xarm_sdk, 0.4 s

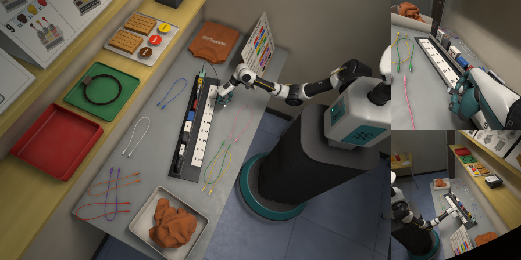R 537 -184 104, -5 26 -96, 85 52 10, 5, tips 19 33 106, 19 59 108, 6 45 63, -10 43 56, -22 42 51. Base. Camera 564 646 1352, 7 -45 -89, -98 -20 2
arm.set_servo_cartesian([536.8, -183.6, 103.6, 174.4, -14.2, 122.8])
arm.set_gripper_position(40)
arm.move_thumb(18.5, 32.8, 106.2)
arm.move_index(18.8, 59.3, 108.2)
arm.move_middle(6.4, 45.3, 62.7)
arm.move_ring(-9.9, 42.8, 56.1)
arm.move_little(-21.9, 41.6, 51.0)
base.move(0.0, 0.0, 0.0)

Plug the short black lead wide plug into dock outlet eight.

arm.set_servo_cartesian([562.2, -201.8, 119.5, 165.9, 7.5, 142.8])
arm.set_gripper_position(0)
arm.move_thumb(19.1, 41.2, 101.7)
arm.move_index(20.3, 49.3, 103.0)
arm.move_middle(6.4, 44.9, 62.9)
arm.move_ring(-10.0, 43.0, 56.1)
arm.move_little(-21.4, 41.2, 51.2)
base.move(-0.2, 0.0, 0.0)
